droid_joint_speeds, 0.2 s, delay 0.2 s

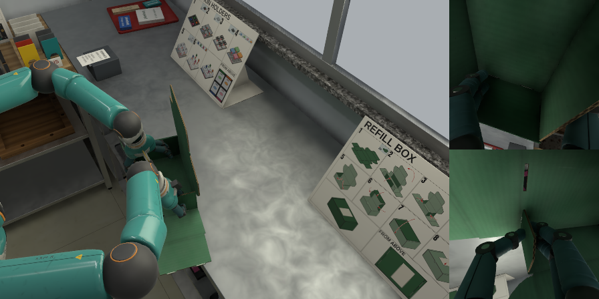R joints 113 60 -92 106 68 -60 1, 584 -111 39, 41 11 -90, 14 97 18, 0, tips 0 -5 142, 12 10 147, -12 8 147. L joints 108 42 -80 89 73 -90 67, 577 93 32, 22 21 -95, -97 9 -20, 119, tips 0 68 146, 12 -67 147, -12 -68 146. Torso joints 388. Base. Camera 334 -738 948, 37 59 -72, 84 -54 0

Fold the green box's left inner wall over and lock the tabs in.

[0.00, 0.00, 0.00, 0.00, 0.00, 0.00, 0.00, 1.00, 0.000, 0.000, 0.000, 0.000, 0.000, 0.000, 0.000, 0.000, 0.000, 0.00, 0.00, 0.00, 0.00, 0.00, 0.00, 0.00, 0.07, 0.000, 0.000, 0.000, 0.000, 0.000, 0.000, 0.000, 0.006, 0.005, 0.000, 0.000, 0.000, 0.00]
